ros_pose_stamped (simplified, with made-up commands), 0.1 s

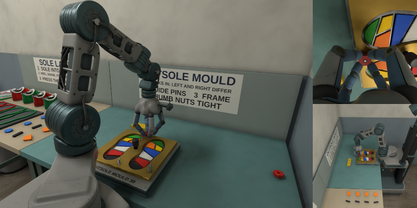R 491 29 64, -1 0 -100, -63 78 1, 24, tips 0 -21 155, 22 0 156, 0 22 157, -21 0 156. Base. Camera -138 -315 450, 84 42 -34, 44 -90 0
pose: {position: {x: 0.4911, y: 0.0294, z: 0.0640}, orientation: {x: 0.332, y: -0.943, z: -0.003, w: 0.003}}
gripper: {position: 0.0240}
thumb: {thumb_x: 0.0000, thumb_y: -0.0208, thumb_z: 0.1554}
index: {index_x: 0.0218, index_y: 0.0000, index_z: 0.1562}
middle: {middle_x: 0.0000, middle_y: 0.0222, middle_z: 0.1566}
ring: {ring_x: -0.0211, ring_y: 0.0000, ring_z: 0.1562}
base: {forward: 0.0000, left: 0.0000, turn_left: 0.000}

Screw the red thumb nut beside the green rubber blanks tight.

pose: {position: {x: 0.4912, y: 0.0296, z: 0.0650}, orientation: {x: 0.094, y: -0.996, z: -0.001, w: 0.002}}
gripper: {position: 0.0091}
thumb: {thumb_x: 0.0000, thumb_y: -0.0105, thumb_z: 0.1502}
index: {index_x: 0.0024, index_y: 0.0000, index_z: 0.1461}
middle: {middle_x: 0.0000, middle_y: 0.0019, middle_z: 0.1457}
ring: {ring_x: -0.0018, ring_y: 0.0000, ring_z: 0.1460}
base: {forward: 0.0001, left: 0.0000, turn_left: 0.000}
